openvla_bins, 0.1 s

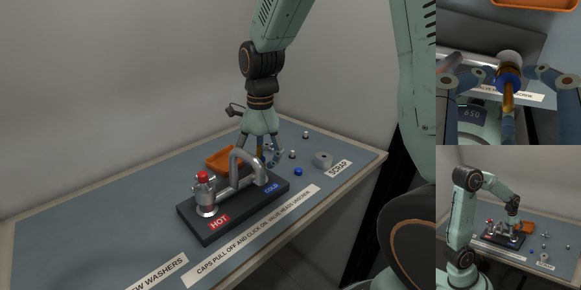R 107 37 597, 8 86 51, 94 -23 24, 46, tips 0 -31 146, 27 15 146, -27 15 147. Base. Camera 456, -8 -86 -51

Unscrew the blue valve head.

128 128 128 128 130 129 82 128 128 128 128 128 128 128 128 128 128 128 128
